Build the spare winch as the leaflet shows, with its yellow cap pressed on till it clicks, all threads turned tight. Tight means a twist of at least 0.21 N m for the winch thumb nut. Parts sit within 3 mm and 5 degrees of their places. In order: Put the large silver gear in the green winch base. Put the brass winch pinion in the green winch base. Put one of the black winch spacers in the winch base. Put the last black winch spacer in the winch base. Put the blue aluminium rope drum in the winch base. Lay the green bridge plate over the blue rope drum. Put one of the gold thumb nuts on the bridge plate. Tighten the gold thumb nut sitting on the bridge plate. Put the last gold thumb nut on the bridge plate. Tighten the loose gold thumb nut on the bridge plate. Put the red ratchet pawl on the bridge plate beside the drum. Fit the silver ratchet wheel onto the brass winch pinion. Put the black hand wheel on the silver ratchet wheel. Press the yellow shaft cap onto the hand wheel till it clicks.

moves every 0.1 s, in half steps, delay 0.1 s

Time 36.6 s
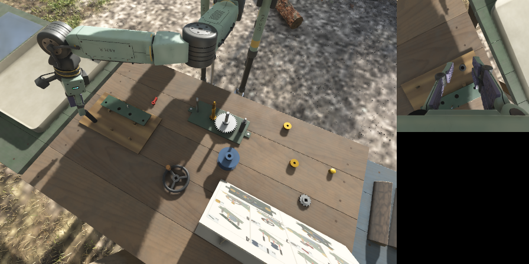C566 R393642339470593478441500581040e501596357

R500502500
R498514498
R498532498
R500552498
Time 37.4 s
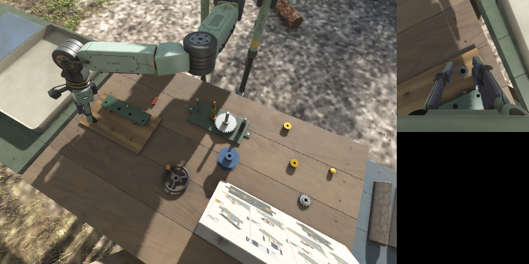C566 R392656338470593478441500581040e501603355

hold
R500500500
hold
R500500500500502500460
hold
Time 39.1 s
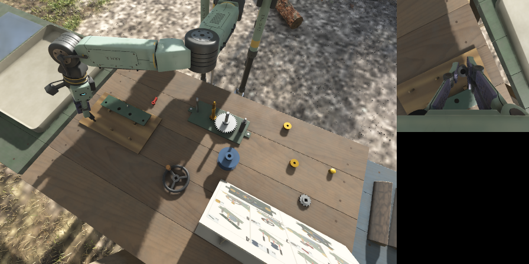C566 R395645339470593478440500580016e504597356

R597446512500486498500
R620466512502482498500e604474486
R626476513502480498500
R625484515503480496500
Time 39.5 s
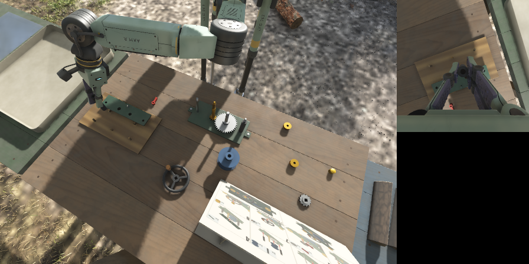C566 R415636341472593475432500573016e519591354

R621484516503480496500
R621484514502480498500
R623484514502480498500
R625484515502480498500
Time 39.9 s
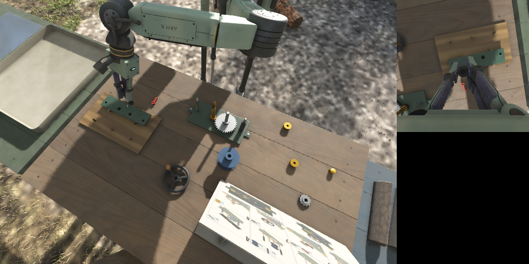C566 R444632344477593471421500561016e548586356

R625482515500480498500e608496532
R623482514500480498500
R623484514500480498500
R625484515500480500500
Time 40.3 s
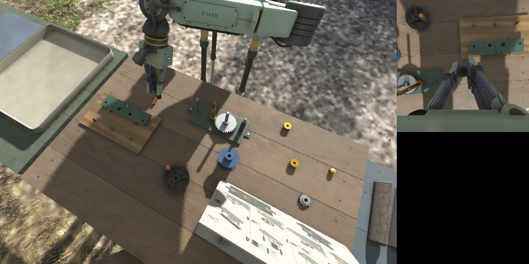C566 R467629347481593468414500551016e565585362

R623486514500480500500
R616494513500480500500
R601506512500482500500
R570518509502488500500
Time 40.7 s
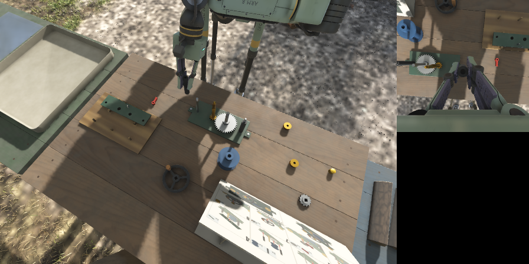C566 R494627351485592465407500537016e592589378

R534526504502494498500
R510518500500498498500
hold
R502498500
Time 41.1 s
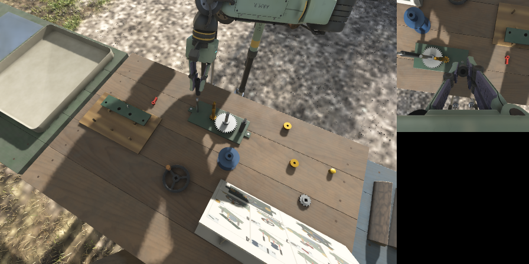C566 R499631351487593465406500535016e595591381

hold
R500500498
R496502489
R493506481
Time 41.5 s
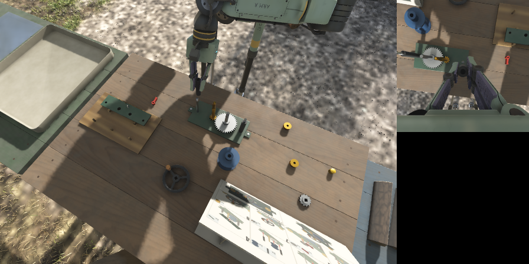C566 R499631350487593465406500535016e595591381

R493510482e492512486
R496512491e496512491
R499512496500500500500
R500510500
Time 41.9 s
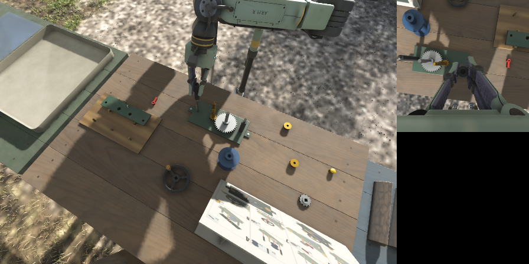C566 R498633348487593465406500535016e594593379

R500506500
hold
R500500500
hold
R500502500
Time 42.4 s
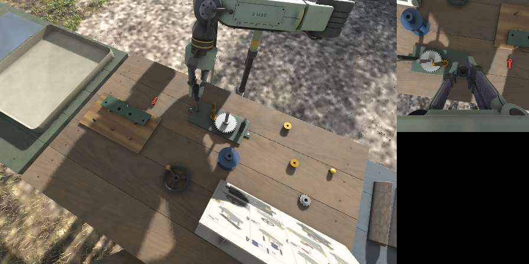C566 R498634348487593465406500535016e594594379

R500514500
R500530500
R500552500
R500572500
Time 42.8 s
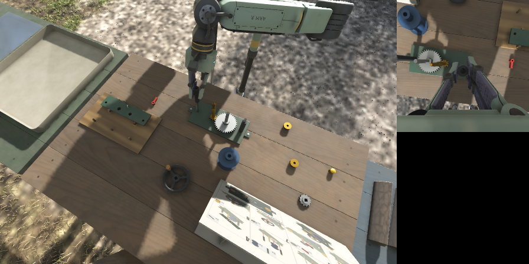C566 R498639348487593465406500535016e595595379

R500574500
R500570500
R500552500
R502534502
